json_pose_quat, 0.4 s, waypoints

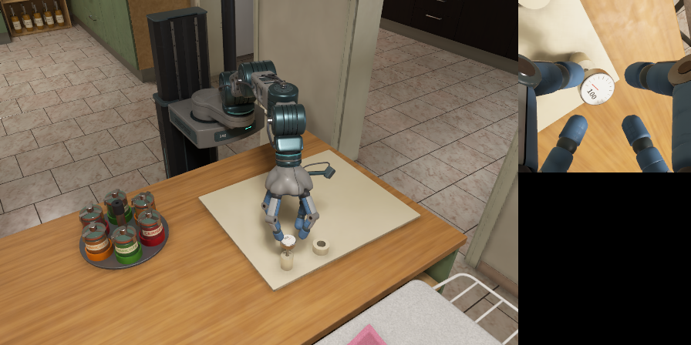R 794 -187 137, 30 -16 -94, 24 -94 24, 58, tips 0 -38 157, 38 0 157, 0 38 158, -38 0 157. Base. Camera 1382 -676 847, -67 46 -58, 56 83 0
{"arm": {"position": [0.794, -0.187, 0.137], "rotation": [0.104, 0.975, 0.139, 0.141], "gripper": 0.058, "thumb": [0.000, -0.038, 0.157], "index": [0.038, 0.000, 0.157], "middle": [0.000, 0.038, 0.158], "ring": [-0.038, 0.000, 0.157]}, "base": [0.000, 0.000, 0.000]}

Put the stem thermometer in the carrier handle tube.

{"arm": {"position": [0.796, -0.189, 0.109], "rotation": [0.104, 0.975, 0.139, 0.142], "gripper": 0.044, "thumb": [0.000, -0.029, 0.157], "index": [0.030, 0.000, 0.157], "middle": [0.000, 0.029, 0.158], "ring": [-0.030, 0.000, 0.157]}}
